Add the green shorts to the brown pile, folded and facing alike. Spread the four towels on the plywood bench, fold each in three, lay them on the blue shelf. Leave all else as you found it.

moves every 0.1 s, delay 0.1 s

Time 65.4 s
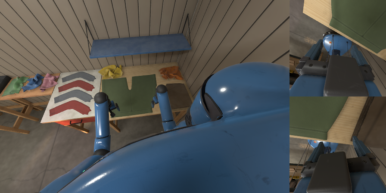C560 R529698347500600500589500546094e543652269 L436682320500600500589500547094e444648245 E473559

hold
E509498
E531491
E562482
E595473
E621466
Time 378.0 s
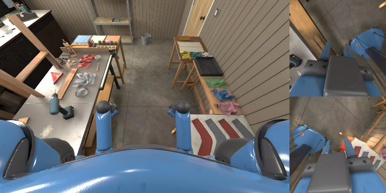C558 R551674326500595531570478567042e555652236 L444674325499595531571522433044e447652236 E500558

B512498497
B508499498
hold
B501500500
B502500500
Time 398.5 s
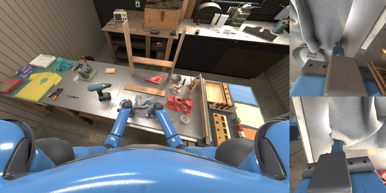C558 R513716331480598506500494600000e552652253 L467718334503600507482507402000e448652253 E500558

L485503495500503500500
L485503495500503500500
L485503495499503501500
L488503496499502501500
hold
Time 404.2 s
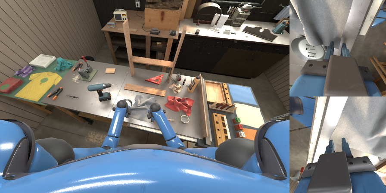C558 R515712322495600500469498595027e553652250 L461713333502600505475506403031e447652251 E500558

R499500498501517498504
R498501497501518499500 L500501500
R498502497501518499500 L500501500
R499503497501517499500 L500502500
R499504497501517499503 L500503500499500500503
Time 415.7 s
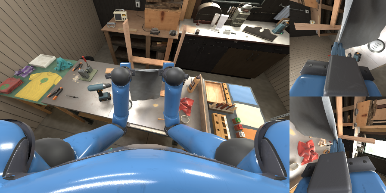C558 R530606367500559581500419559004e541642285 L476606366500559581500581441003e462642285 E500558

hold
hold
B498501503
B492506511
R499499499 B483513522
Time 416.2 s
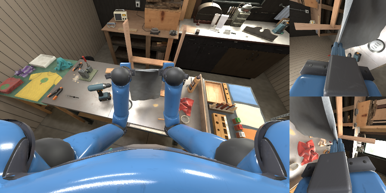C558 R530606366500559581500419559004e540642284 L476606366500559581499581441003e461642283 E500558

B475519531
B469523540
B464527546
B461529550
B461529551
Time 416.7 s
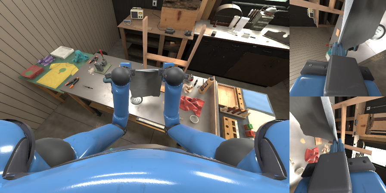C558 R530605367500559581500419559004e542642285 L476606366500559581500581441003e463642285 E500558

B462528550
L504500501500499500500 B464527547
B468523542
B475519534
B482514524
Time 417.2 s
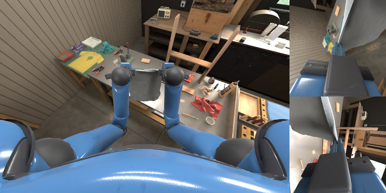C558 R530605367500559581500419559004e540642285 L476606366500559581500581441003e462642284 E500558

B490508514
R504502504499499500500 B498503507
B504502508
B508504515
B512507525
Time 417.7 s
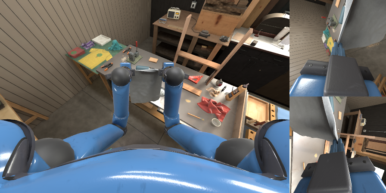C558 R529605367499559581500419559004e539642287 L476605366500559581500581441003e461642285 E500558

B517510534
B520512543
B523514550
B526516557
B529517563
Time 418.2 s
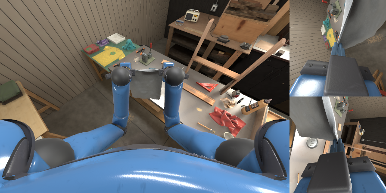C558 R530605367499559581500419559004e539642288 L476606366500559581500581441003e460642286 E500558

B531518567
B533520571
B534522574
B534522576
B534522577
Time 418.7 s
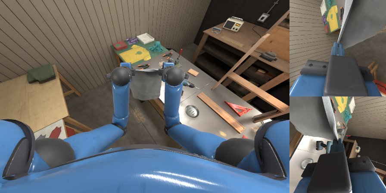C558 R529606367499559581500419559004e537642288 L476606366500559581500581441003e459642285 E500558

B534521575
B533521573
B532519570
B530518566
B528517561
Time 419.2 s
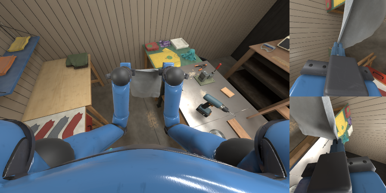C558 R530606367499559581500419559004e539642288 L476606366500559581500581441003e460642285 E500558

B525516555
B522513548
B519511541
B515508532
B511506523
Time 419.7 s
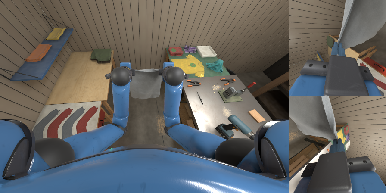C558 R530606366500559581500419559004e541642286 L476606366500559581500581441003e462642284 E500558

B506503514
hold
B501500501
B503500500
B505499500
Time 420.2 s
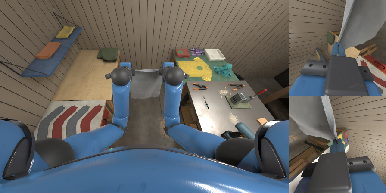C558 R530605367499559581500419559004e541642286 L476606366500559581500581441003e462642285 E500558

B507499500
B508499501
B510499501
B512499502
B513499502
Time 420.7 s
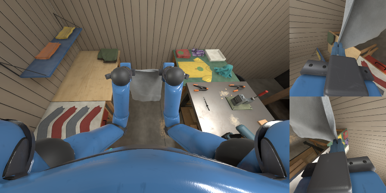C558 R530606367499559581500419559004e541642286 L476606366500559581500581441003e462642285 E500558

B514498502
B517498502
B519498502
B520498502
B521498503
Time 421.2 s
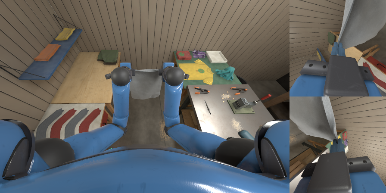C558 R530605367499559581500419559004e541642287 L476606366500559581500581441003e462642286 E500558

B522498503
B524497503
B526497504
B527497504
B528497503
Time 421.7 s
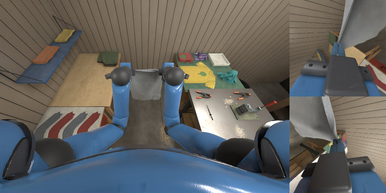C558 R530605367499559581500419559004e541642287 L476605366500559581500581441003e462642287 E500558

B529497504
B530497504
B531497504
B533497504
B533496505
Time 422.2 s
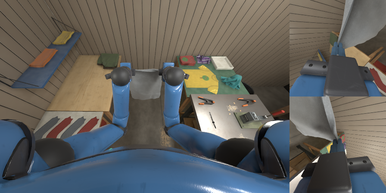C558 R530605367499559581500419559004e541642287 L476606366500559581500581441003e462642287 E500558

B534496505
B535496505
B536496504
R500500500 B536496504
B537497505
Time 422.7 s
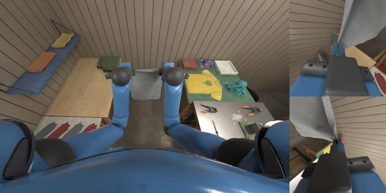C558 R530605367499559581500419559004e541642287 L476606366500559581500581441003e462642287 E500558

B537496505
B537496505
B537496505
B538496505
B538496505
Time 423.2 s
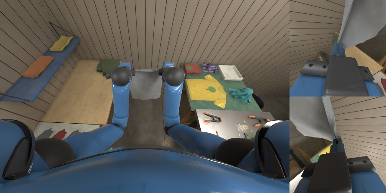C558 R530606367499559581500419559004e541642285 L476606366500559581500581441003e462642285 E500558

B538496505
B538496505
B538496505
B537496505
B537496505
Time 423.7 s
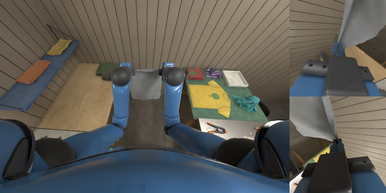C558 R530606367499559581500419559004e541642287 L476606366500559581500581441003e462642286 E500558

B536496505
B536496505
B536496505
B535497504
B534497504
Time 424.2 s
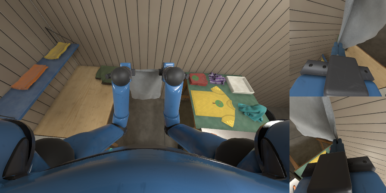C558 R530606367499559581500419559004e541642287 L476606366500559581500581441003e462642286 E500558

B533497505
B532496505
B531496504
B531497504
B530497504
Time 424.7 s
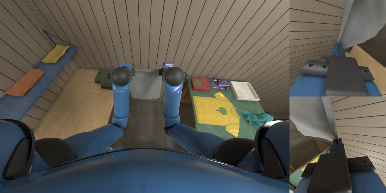C558 R530606367499559581500419559004e541642287 L476606366500559581500581441003e462642286 E500558

B528497503
B526497503
B525498504
B524497504
B523497503
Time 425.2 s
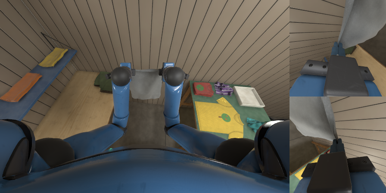C558 R530606367499559581500419559004e541642286 L476606366500559581500581441003e462642286 E500558

B522498502
B520498502
B518498503
B517498503
B515499502
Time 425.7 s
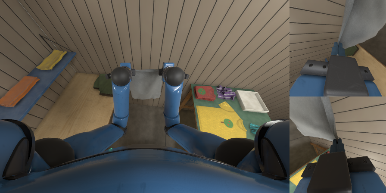C558 R530606366499559581500419559004e541642286 L476606366500559581500581441003e462642285 E500558

B513499501
B511499501
B510498501
B508499501
B507499501
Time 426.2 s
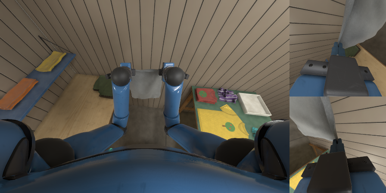C558 R530606367499559581500419559004e541642286 L476606366500559581500581441003e462642285 E500558

B505500501
B503500501
hold
hold
hold
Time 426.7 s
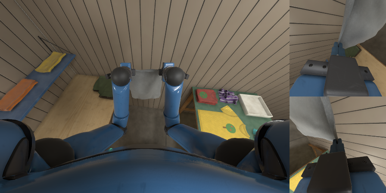C558 R530606367499559581500419559004e541642285 L476606366500559581500581441003e462642284 E500558

hold
hold
hold
hold
hold
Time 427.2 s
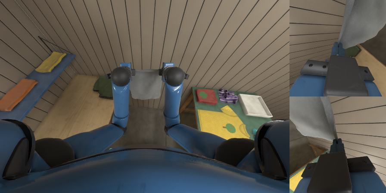C558 R530606367499559581500419559004e541642285 L476606366500559581500581441003e462642284 E500558

hold
hold
hold
hold
hold
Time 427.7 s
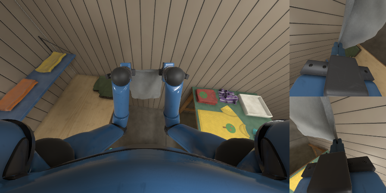C558 R530606367499559581500419559004e541642285 L476606366500559581500581441003e462642285 E500558

hold
hold
hold
hold
hold
hold
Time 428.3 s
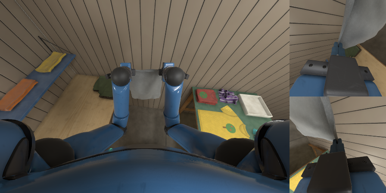C558 R530606367499559581500419559004e541642285 L476606366500559581500581441003e462642285 E500558

hold
hold
R499508494498500500500 L499508494498500500500
R498517488496500500500 L498517488496500500500
R497526482494500499500 L497526482493500500500
R497534477491500499500 L497534477491499500500
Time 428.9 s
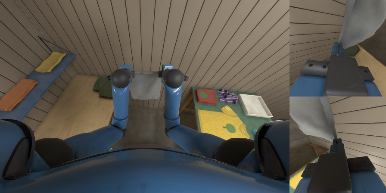C558 R529611363500562578500422562004e542645279 L475611363500562578500578438003e460645279 E500558

R496537475490499500500 L497537475491499499500
R496537475490499500500 L497537475491500499500
R497537475491500500500 L497537475490500500500
R498537475491500500500 L497537476490500500500
R498537476491500500500 L498537475491500500500
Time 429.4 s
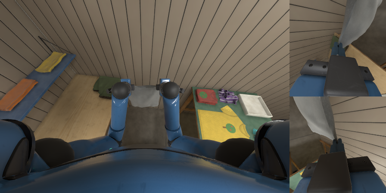C558 R527633348500576565499435576004e547650263 L473634348500576565501565424003e454650263 E500558

R499537475491500500500 L499537475492500500500
R499537475492500500500 L499537475492500500500
R499537475492500500500 L499537475492500500500
R500537475492500500500 L500536475492500500500
R500535476492500500500 L501535476492500500500
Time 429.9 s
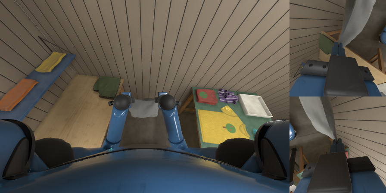C558 R527654335500585553499447585004e554652246 L473654335500585553501553415003e447652245 E500558

R500529480493500500500 L500529480493500500500
R500520486495500500500 L500520486495500500500
R500510493 L500511493
R500503498
hold
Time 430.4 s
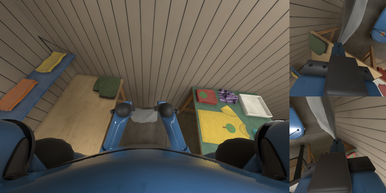C558 R527664328500588547499453588004e558652239 L473664328499588547501547412003e443652239 E500558

hold
hold
hold
R500502500e500503500 L500502499e500503500
R500509500e500509500 L500509500e500509500
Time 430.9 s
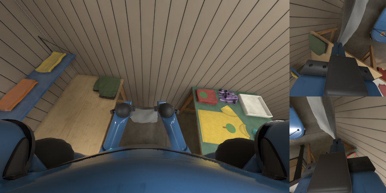C558 R527664328500588547499453588004e558652239 L473664328500588547501547412003e443652238 E500558

R500517500e500516499 L500516500e500516500
R500522500e501519498 L500522500e499519498
R500524500e501520498 L500524500e499520497
R500522500e501520498 L500522500e499520498
R500520500e500520500 L500520500e500520500
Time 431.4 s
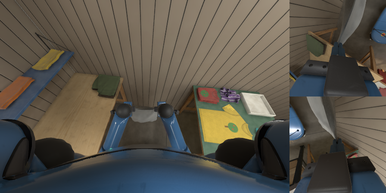C558 R527666328500588547499453588004e558652238 L473666328500588547501547412003e443652237 E500558

R500518500e500520500 L500519500e500520500
R500517500e500520501 L500518500e500520501
R500518500e500520501 L500518500e500520501
R500519500e500520500 L500518500e500520500
R500519500e500520500 L500519500e500520500
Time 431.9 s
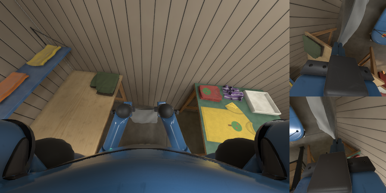C558 R527665328500588547499453588004e558653238 L473665328500588547501547412003e443653237 E500558

R500516499e499520501 L500516499e501520502
R500509499e498517503 L500510499e502517504
R500503500
hold
L500500500
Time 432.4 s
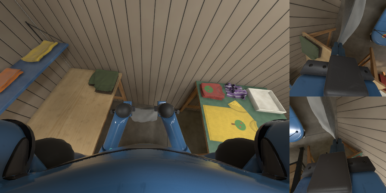C558 R527663328500588547499453588004e558652239 L473663328500588547501547412003e443652238 E500558

hold
hold
hold
hold
B502499505
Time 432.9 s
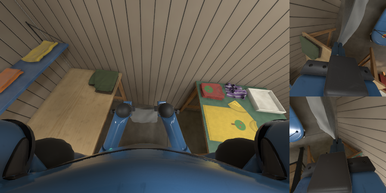C558 R527664328500588547499453588004e558652239 L473664328500588547501547412003e443652238 E500558

B507496514
B512492526
B517490536
B522488545
B526485554
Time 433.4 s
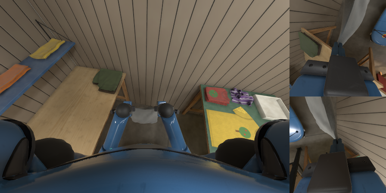C558 R527664329500588547499453588004e558652242 L473664328500588547501547412003e444652239 E500558

B529483562
B532483568
B535482573
B537481576
B537480577
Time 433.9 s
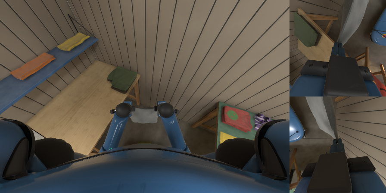C558 R527664329500588547500453588004e559652243 L473664328500588547501547412003e444652239 E500558

B536480577
B536481576
B534482571
B531483566
B528484560
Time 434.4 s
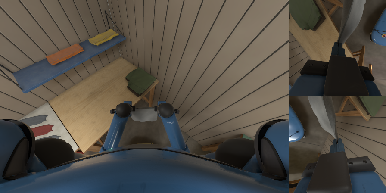C558 R527664328500588547500453588004e558652242 L473664328500588547501547412003e444652238 E500558

B525486552
B520489543
B515491533
B510494522
B505497511
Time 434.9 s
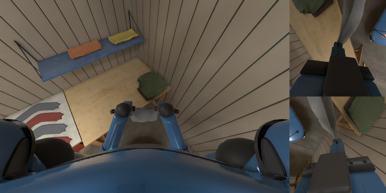C558 R527664328500588547500453588004e558652239 L473664328500588547501547412003e443652238 E500558

B502498507
B501494514
B503489526
B505484538
B507480549
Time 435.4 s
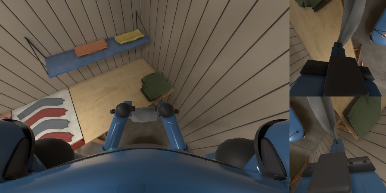C558 R527664329500588547500453588004e560652241 L474664328500588547501547412003e445652238 E500558

B508477559
B509474567
B509472571
B510472573
B510473572
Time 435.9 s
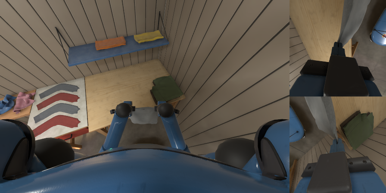C558 R527664328500588547500453588004e559652241 L473664328500588547501547412003e444652237 E500558

B510473570
B508475564
B507478556
B506482546
B505486535
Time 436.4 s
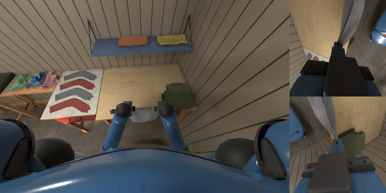C558 R527664328500588547500453588004e558652240 L473664328500588547500547412003e443652238 E500558

B502492522
B501497509
hold
hold
hold
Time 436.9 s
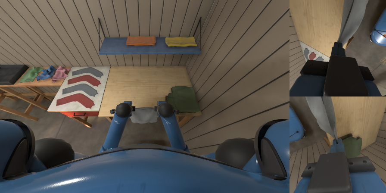C558 R527664328500588547500453588004e558652239 L473664328500588547501547412003e443652238 E500558

hold
hold
hold
hold
hold
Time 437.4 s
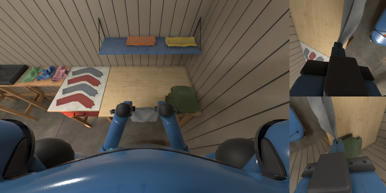C558 R527664328500588547500453588004e558652239 L473664328500588547501547412003e443652238 E500558

hold
hold
hold
hold
hold
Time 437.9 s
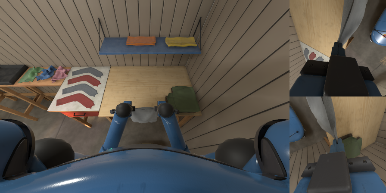C558 R527664328500588547500453588004e558652239 L473664328500588547501547412003e443652238 E500558

hold
hold
hold
hold
hold
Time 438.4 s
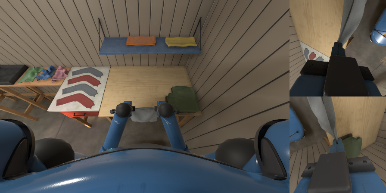C558 R527664328500588547500453588004e558652239 L473664328500588547501547412003e443652238 E500558

hold
hold
hold
hold
B502500500
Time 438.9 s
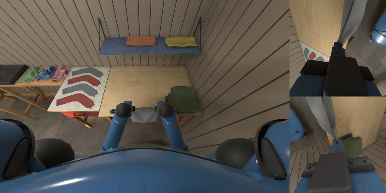C558 R527664328500588547500453588004e558652239 L473664328500588547501547412003e443652238 E500558

B508500500
B514500501
B520500501
B526500500
B531500500
